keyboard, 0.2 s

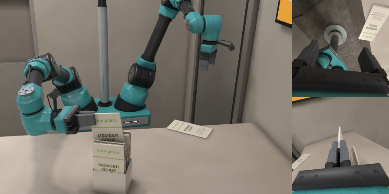R -157 477 939, 97 -15 -17, -16 4 -99, 5. L 300 474 1515, 0 100 2, -46 2 -89, 94. Camera 733, 1 39 92, 100 -2 0

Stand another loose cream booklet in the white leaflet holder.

R> a1 f7 w1
